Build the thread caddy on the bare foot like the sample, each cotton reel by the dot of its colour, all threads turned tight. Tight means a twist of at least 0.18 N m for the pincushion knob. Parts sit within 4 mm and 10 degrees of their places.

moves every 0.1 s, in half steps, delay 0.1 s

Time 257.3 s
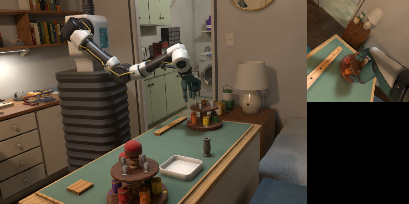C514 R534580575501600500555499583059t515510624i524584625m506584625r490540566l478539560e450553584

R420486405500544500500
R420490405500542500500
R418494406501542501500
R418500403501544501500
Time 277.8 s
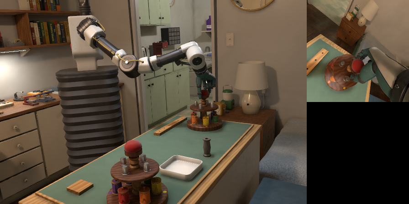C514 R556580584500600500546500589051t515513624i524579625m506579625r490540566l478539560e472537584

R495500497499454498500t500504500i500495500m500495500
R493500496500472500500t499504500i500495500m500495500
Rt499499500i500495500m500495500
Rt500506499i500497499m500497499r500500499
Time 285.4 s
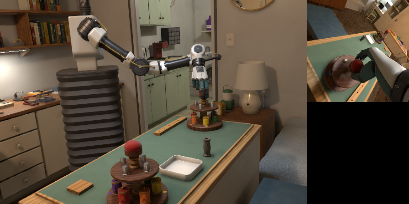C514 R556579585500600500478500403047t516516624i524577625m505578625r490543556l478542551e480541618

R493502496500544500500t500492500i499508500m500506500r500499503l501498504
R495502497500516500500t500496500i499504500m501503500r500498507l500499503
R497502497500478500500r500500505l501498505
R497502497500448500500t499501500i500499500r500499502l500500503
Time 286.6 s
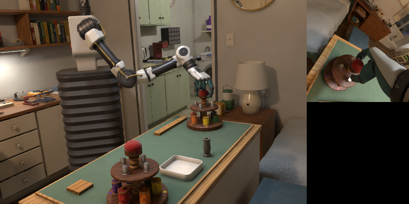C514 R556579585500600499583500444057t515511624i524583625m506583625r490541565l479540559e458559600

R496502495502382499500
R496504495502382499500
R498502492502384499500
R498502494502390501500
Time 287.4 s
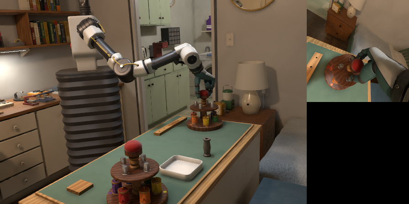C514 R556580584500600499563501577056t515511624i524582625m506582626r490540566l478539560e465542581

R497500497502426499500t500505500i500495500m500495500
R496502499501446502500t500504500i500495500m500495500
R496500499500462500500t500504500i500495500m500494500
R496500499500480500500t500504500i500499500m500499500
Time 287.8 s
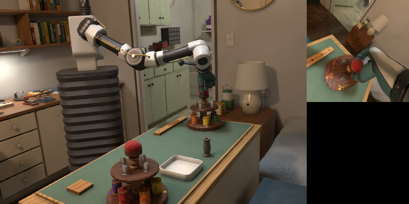C514 R556579585500600500528500596045t515516624i524577626m506577626r490540566l478539560e478530587

Rt500505499i500498499m500497499
Rt501517497i499492498m500492497r500500498l501501498
Rt502527493i499486497m500486495r500500497
Rt503529492i499485497m500485495l501500497
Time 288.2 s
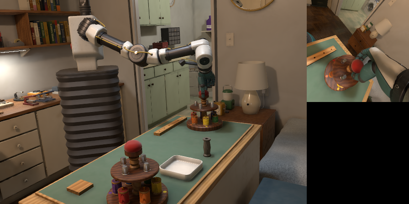C514 R556579584500600500525500597042t515519624i524576625m506576625r490540564l479540558e479529588

Rt503529492i499484497m499484495r500500497l501500497
Rr500500497
Rl500500498
Rr500500497l500500498
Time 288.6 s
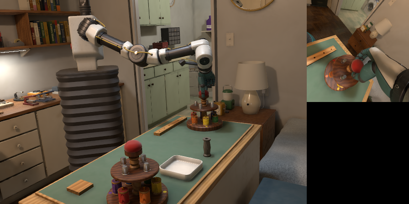C514 R556579584500600500525500597041t515519624i524576625m505575625r490540561l479539555e479529588

hold
Rr500501497l500501498
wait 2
Ri498484497r500501498l500501498
hold
R494498500
Rt503529492r499501499l500501499
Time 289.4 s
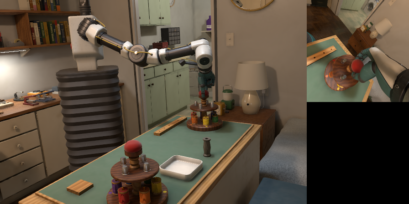C514 R556579584500600500525500597041t515519624i524576625m505575625r490541556l478541551e479529588

hold
hold
R495500497500522500500
R495500497500546500500
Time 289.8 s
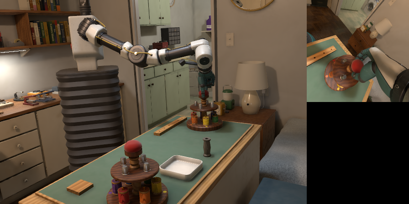C514 R556579585500600500525500597041t514519624i524575625m505575625r490542556l478542551e478531587

R495500497500568500500
R495500497499582498500
R495500497501594498500
R496500499501600498500
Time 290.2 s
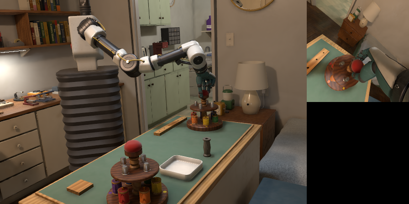C514 R556579585500600499566501575041t514519624i524575625m505575625r490542556l478542551e462544580

R496500499502604499500
R496500499500610500500
R496500499500618500500
R495500497498620499500
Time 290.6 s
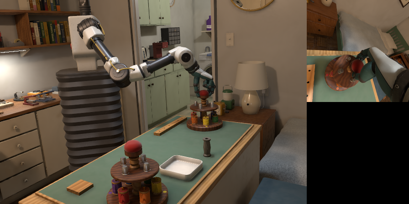C514 R556579585499600500599500515041t513519624i524575625m505576625r490542556l478542551e454555584

R495500497498622499500t506529492r500501500
R497500497498622501500
R498500499500622500500
R498500499498622501500
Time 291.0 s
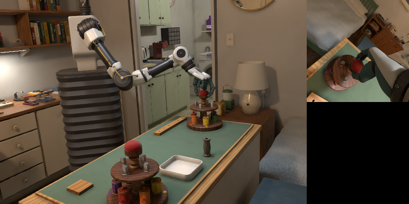C514 R556579585500600501579500439041t516519624i524576625m505576625r490543556l478542551e460559603

R498500499499622502500t502525493i498486497m501487496
R498500499499616502500t501511498i499494499m500495499
R498500499499608502500t499500500i500501500m500501500
R496500499499596502500t500498500i500503500m499503500
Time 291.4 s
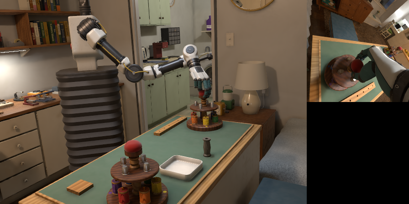C514 R556579585501600500512500401043t516518624i524576625m506576625r490543556l478542551e475548616

R493500498498584501500t500496500i500505500m500505500
R493500498500566500500t500491500i500508500m500508500r500499504l500498503
R493500498500538500500i500506500m501505500l500499503
R495500497501508502500t500496500i500502500r500498507l501498506
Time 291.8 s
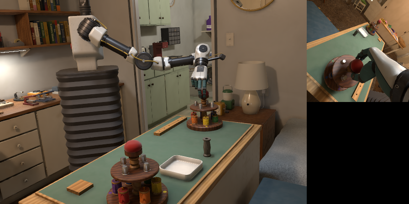C514 R556579585500600500461500408056t515512624i524583625m506583625r490542558l478541552e485534619

R493502498500472500500i500499500l501500504
R495502497502442499500t500501500m500499500r500500503l500500503
R493504498502420499500t500501500i500499500r500500502l500500502
R496502495500408500500r500500502
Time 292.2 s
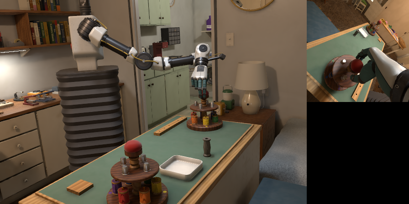C514 R556579585500600500483500402058t515510624i524583625m506583625r490541563l478540557e478545617

R497504497500398500500
R496502495500390500500r500500502l501500501
R496502495500384500500
R494502495500382500500l500499501
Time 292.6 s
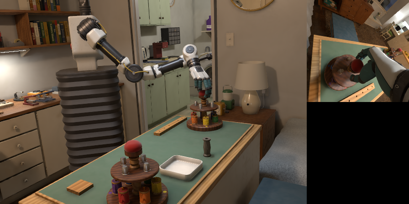C514 R556579585500600500550500413057t515510624i524583625m506583625r490541565l479540558e464557608

R496504495502382499500r500499500l500499501
R496502495502382499500
R498502494502384499500
R496502495502384499500
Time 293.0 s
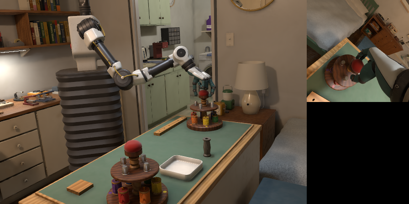C514 R556579585499600499597500474057t515510624i524583625m506583625r490540566l478539559e454557590

R496504495502386499500
R498502494502390499500
R498502494502394501500
R498500494502396501500
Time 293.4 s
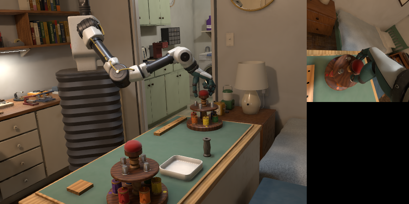C514 R556579585500600498588501547057t515510624i524583625m506583625r490540566l478539560e458548579

R498500494502400501500t500505500i500495500m500495500
R499500496502414499500
R498502499502428499500t500505500i500495500m500495500
R496502499502448499500t500504500i500495500m500495500
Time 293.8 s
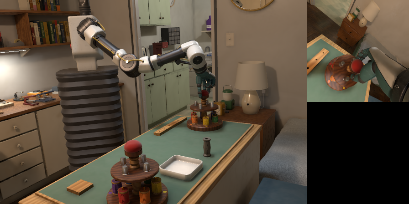C514 R556579584500600499544501590050t515514624i524579625m506579625r490540566l478539560e474535585

R496502499500466500500t500504500i500495500m500495500
R495502497500484500500t499499500i500495500m500495500
R495502497i500498500m500500499
Rt500510499i500496500m500496499l501500499
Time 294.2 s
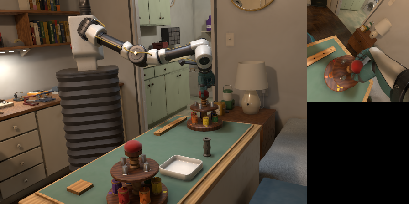C514 R556579585500600500524500597045t516515625i524575626m506575626r490540566l478539560e479529588

Rt501523496i499492498m500491497r500500497l501500497
Rt503532492i498486497m500485496
Rt502530492m500485495r500500497
Rt502530492i498484497m500483495r500500497l501500497
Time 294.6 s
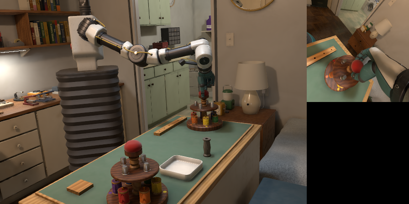C514 R556579585500600500525500597041t516518624i524574625m506575625r490540563l479539557e479529588

R498504499i499484496
Rr500500497
Rr500501497l500500498
hold
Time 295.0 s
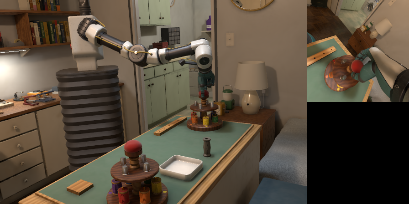C514 R556579585500600500525500597041t516518624i525573625m507575625r490540560l479539554e480529588

hold
R497504497500522500500m499484495r500501498l500501498
R497504497500544500500
R494504495500564500500
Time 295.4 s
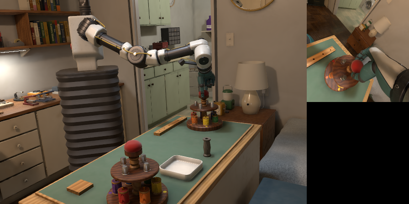C514 R556579585500600500537501593041t516518624i525573625m506575625r490541557l479540552e475534586

R494504495500580500500r499501499l500501499
R495504497500592500500
R495504497499600498500
R495504497499604498500t504530491r500502499l500501500
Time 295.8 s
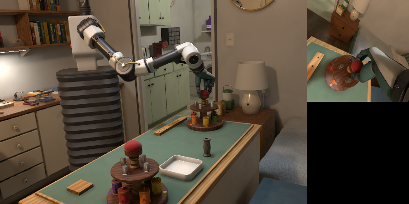C514 R556579585499600499581501558041t515518624i525573625m506575625r490542557l478541551e459547579

R495504497500608500500
R495504497500614500500
R495504497500618500500
R495504497500620500500
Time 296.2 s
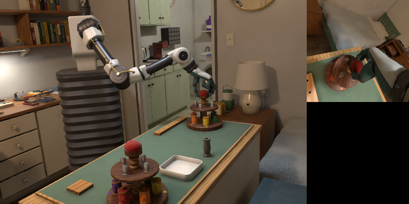C514 R556579585500600500599500488041t515519624i525574625m506575625r490543556l478542551e454556588

R495504497500620500500
R495504497498624501500
R495504497499624502500
R496504499499622502500t502527493i497484497
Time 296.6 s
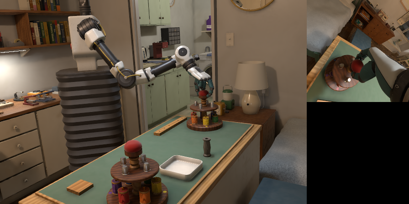C514 R556579585500600501560500420041t517519624i525574625m506575625r490543556l478542551e463558607

R496504499499616502500t501513498i499492499m500492498
R496504499499610502500t499500500i501500500m500501500
R494504500501602502500t500498500i501502500m500502500
R494504500500588500500t500496500i500504500m500504500
